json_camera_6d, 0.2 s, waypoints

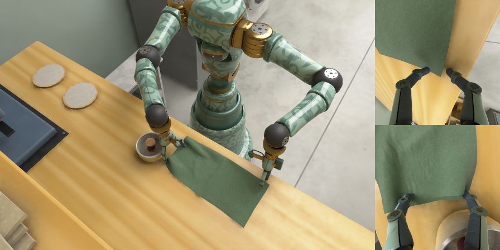R -44 95 946, 28 71 65, -71 61 -36, 72, tips 0 -43 98, 0 40 99. L 239 173 867, -4 84 55, 57 -43 70, 22, tips 0 17 97, 0 -16 97. Camera 845, -5 -56 -83
{"right": {"position": [-0.044, 0.095, 0.946], "rotation": [0.650, 0.358, -0.671, -0.708, 0.606, -0.362], "gripper": 0.072, "thumb": [0.000, -0.043, 0.098], "index": [0.000, 0.040, 0.099]}, "left": {"position": [0.239, 0.173, 0.867], "rotation": [-0.823, -0.337, 0.456, 0.566, -0.431, 0.702], "gripper": 0.022, "thumb": [0.000, 0.017, 0.097], "index": [0.000, -0.016, 0.097]}}

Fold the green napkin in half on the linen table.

{"right": {"position": [-0.043, 0.096, 0.947], "rotation": [0.650, 0.359, -0.670, -0.708, 0.607, -0.362], "gripper": 0.075, "thumb": [0.000, -0.044, 0.097], "index": [0.000, 0.042, 0.098]}, "left": {"position": [0.239, 0.173, 0.866], "rotation": [-0.823, -0.337, 0.456, 0.566, -0.431, 0.703], "gripper": 0.027, "thumb": [0.000, 0.019, 0.097], "index": [0.000, -0.019, 0.097]}}
